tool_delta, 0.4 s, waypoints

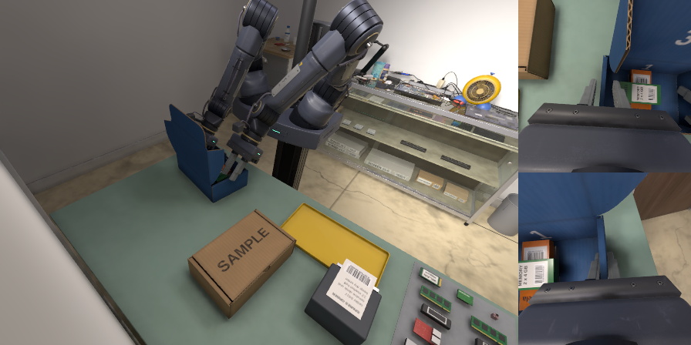R -207 560 740, -44 80 -40, -67 0 74, 9. L -48 497 591, -44 79 -42, -68 0 73, 30. Base. Camera 1405, 6 63 77, 100 -10 0

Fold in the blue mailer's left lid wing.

R498500506500503500497 L478496556500500500486 B500500500
